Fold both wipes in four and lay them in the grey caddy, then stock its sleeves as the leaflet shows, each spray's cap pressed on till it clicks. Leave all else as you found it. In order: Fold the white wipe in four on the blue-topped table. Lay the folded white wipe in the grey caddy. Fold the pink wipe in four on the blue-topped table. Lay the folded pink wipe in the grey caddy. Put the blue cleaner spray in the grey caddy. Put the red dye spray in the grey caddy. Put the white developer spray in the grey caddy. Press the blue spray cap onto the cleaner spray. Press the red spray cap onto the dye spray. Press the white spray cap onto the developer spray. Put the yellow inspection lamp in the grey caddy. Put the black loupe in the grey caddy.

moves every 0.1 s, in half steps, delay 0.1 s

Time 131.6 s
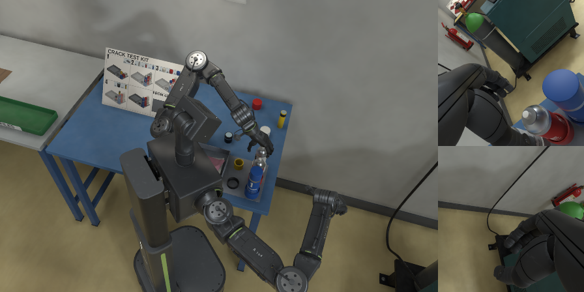C551 R624790408500600500587500550027t513520604i517559605m503559605r490559602l477561592e571761330 L562789475500600500404500528066t513500604i518421606m503421605r489422602l478423591e495732540

L511522637500464500500e436532534
L511530637502466501500
L512538636503466499500
L510544635503466499500
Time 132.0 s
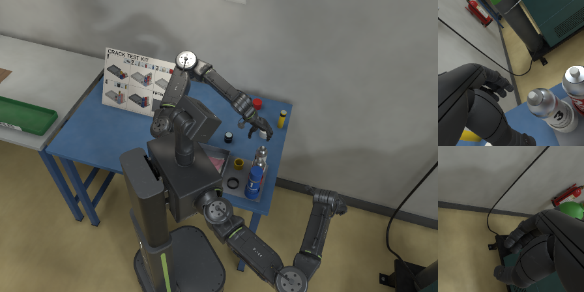C551 R624790408500600500587500550027t513520604i517559605m503559605r490559602l477561592e571761330 L565793499500600499400500507066t513500604i518421606m503421605r489422602l478423591e483738547

L511548633503466499500
L511550633502466501500e474530512
L512552631502468501500
L512550631503468499500
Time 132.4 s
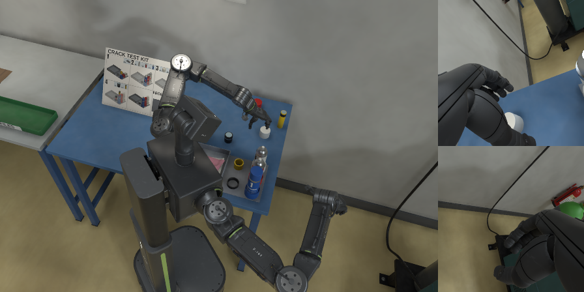C551 R624790408500600500587500550027t513520604i517559605m503559605r490559602l477561592e571761330 L567801522500600499401500487066t513500604i518421606m503421605r489422602l478423591e476745551

L512550631503468499500
L511550633501466498500
L511552633500466500500e512522503
L512550631501466498500
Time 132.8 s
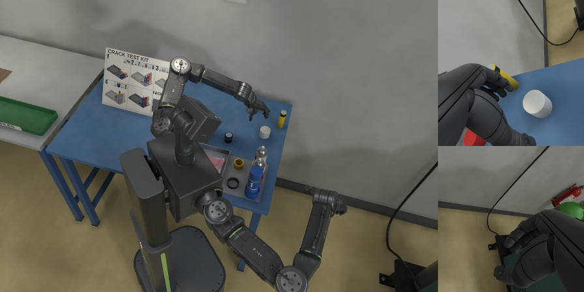C551 R624790408500600500587500550027t513520604i517559605m503559605r490559602l477561592e571761330 L570811548500600499406500466066t513500604i518421606m503421605r489422602l478423591e475751552

L512546631503466499500
L512542631503466499500
L513536634503466499500
L514530636503466499500
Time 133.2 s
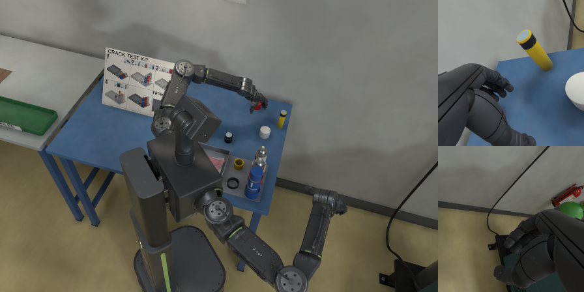C551 R624790408500600500587500550027t513520604i517559605m503559605r490559602l477561592e571761329 L572818568500600499413499450066t513500604i518421606m503421605r489422602l478423591e478754552

L514524636503466499500e565524488
L512518622503468499500
L508512601503474499500
L506506562503484499500
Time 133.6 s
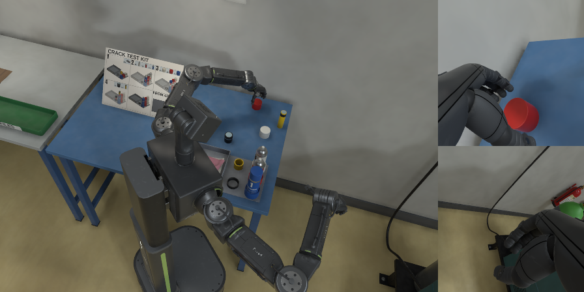C551 R624790408500600500587500550027t513520604i517559605m503559605r490559602l477561592e570761329 L574822590500600499425499434066t513500604i518421606m503421605r489422602l478423591e487758551

L504502528503492499500
hold
hold
hold
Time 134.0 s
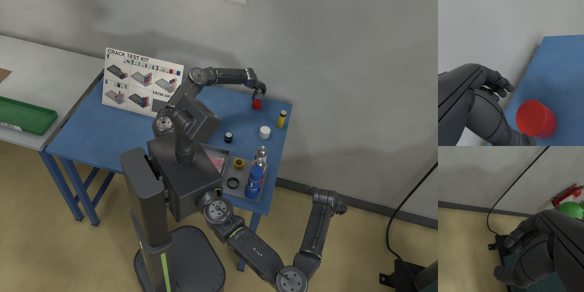C551 R624790408500600500587500550027t513520604i517559605m503559605r490559602l477561592e570761329 L575823596500600499428500430066t513500604i518421606m503421605r489422602l478423591e492761549

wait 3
L499498497
hold
hold
L498526499
L498552499t500496500i500502500m500503500r500502500l499503501
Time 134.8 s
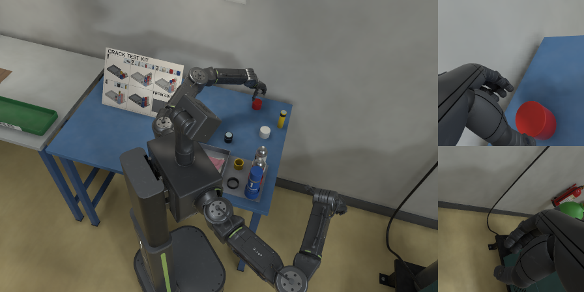C551 R624790408500600500587500550027t513520604i517559605m503559605r490559602l477561592e570761329 L576823596500600500428500430066t513500604i518421606m503421605r489422602l478423591e492761549

L498572499t500493500i500504500m500505500r500504500l499505501
L498568499i500504500m500505500r500504500l499505500
L499546497t500494500i500504500m500505500r500504500
L496522498t500494500i500504500m500505500r500505500
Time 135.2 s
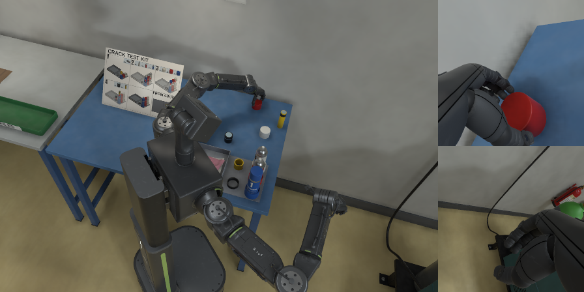C551 R624790408500600500587500550027t513520604i517559605m503559605r490559602l477561592e570761329 L576834596500600500428500430056t513494604i518425605m503426605r489425602l477430593e494766548

Lt500495500i500504500m500505500l500503500
Lt500495500i500504500m500505500r500505500l500505500
Lt500500501i500504500m500499500r500505500l500505500
Lt500499500i500500499m501500500l500500499
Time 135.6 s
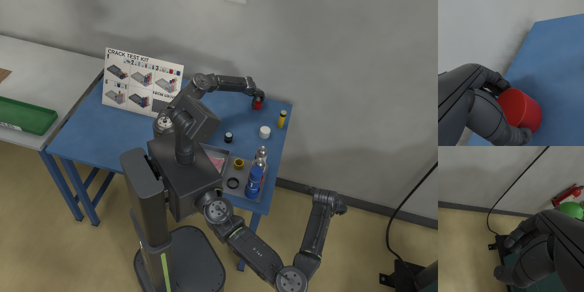C551 R624790408500600500587500550027t513520604i517559605m503559605r490559602l477561592e570761329 L576836596500600500428500430049t513491604i518429605m503430605r489431602l477434592e494768548

Lt500488499i500504500m500503500l500498500
Lt501477496i500509499m500506499
Lt502472494i500514499m500508499
L499494497t502475494m500509498
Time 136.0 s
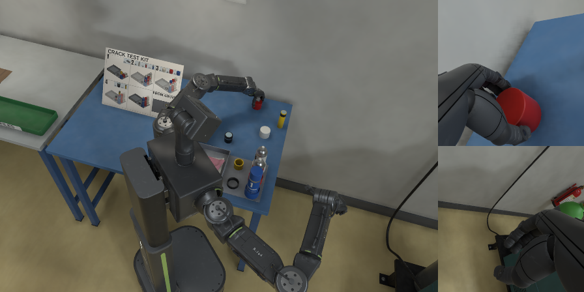C551 R624790408500600500587500550027t513520604i517559605m503559605r490559602l477561592e570761329 L576836596500600500428500430045t513487604i518429605m503429605r489434602l477432592e494768548

L498466490t502475494i499517498m500512498r500503500l500503500
Re503500503 L497436479500502500500i499518498m500513498e483458508
L494420446500508500500r500503500e465440513
L492424413500514500500t502475493m501511498
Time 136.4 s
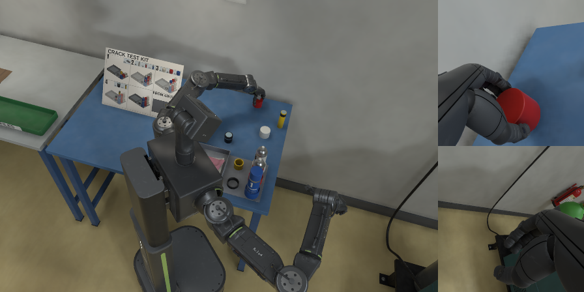C551 R624790408500600500587500550027t513520604i517559605m503559605r490559602l477561592e570761329 L576829594501600500428500431042t513486604i517431605m503431605r489436602l477435592e493765549

L488434389500518500500
L487440380500520500500
L487444375499522502500
L488448373499522502500e469466501
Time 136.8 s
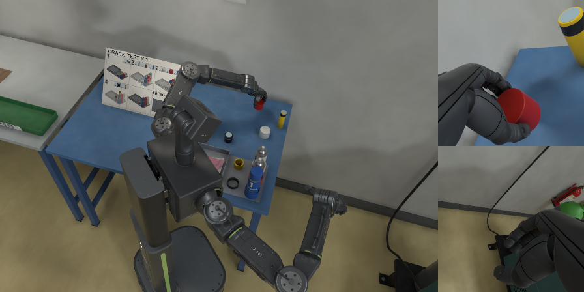C551 R624790408500600500587500550027t513520604i517559605m503559605r490559602l477561592e570761329 L574818576501600501421501438041t513485604i518432605m504432605r489437602l477435592e484755551

L489450371497522501500e478468499
L489452371497520501500e484470497
L487454371497520501500e491472496
L487454371499522502500
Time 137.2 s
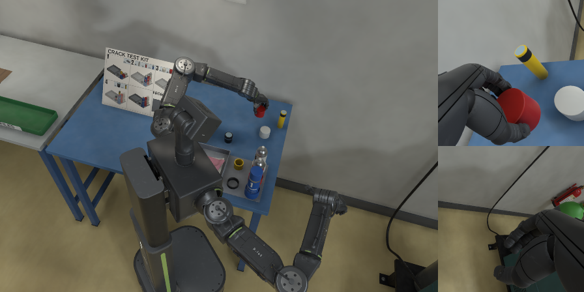C551 R624790408500600500587500550027t513520604i517559605m503559605r490559602l477561592e571761330 L572809554501600501414501449041t513485604i518432605m504432605r489437602l477435592e478749551

L487452371499522502500
L488450373499522502500
L487446375497520501500
L489444376497520501500e523460484
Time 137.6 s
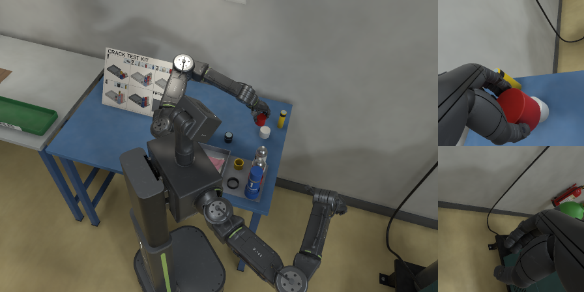C551 R624790408500600500587500550027t513520604i517559605m503559605r490559602l477561592e571761330 L570801533500600501408501460041t513485604i518432605m504432605r489437602l477435592e478745550

L489442376498520499500e527454479
L489440376500520500500
L489444376499522502500
L488450373499522502500
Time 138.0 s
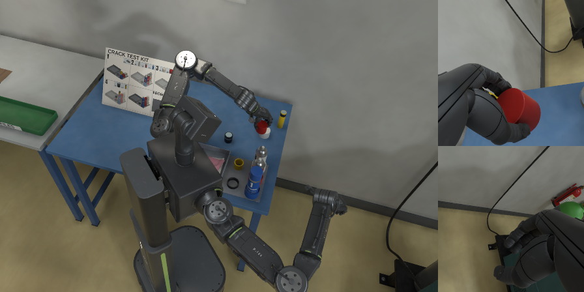C551 R624790408500600500587500550027t513520604i517559605m503559605r490559602l477561592e571761330 L568791511501600501404501470041t513485604i518432605m504432605r489437602l477435592e482737547

L489460371499522502500
L488470369498522499500e557458458
L486482368498522499500e561460453
L486494372497520501500e565466451
